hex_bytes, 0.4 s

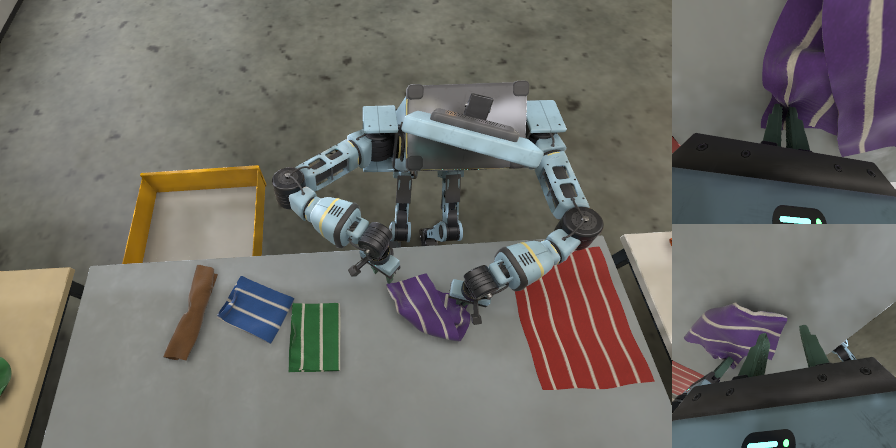R 89 1093 371, 15 98 -13, -73 20 65, 43. L 341 1186 308, 0 100 1, -96 0 29, 8. Base. Camera 2000, -4 89 45, 100 5 0

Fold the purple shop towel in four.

8008008008008008009BC7FB820800803808800FAC800800800
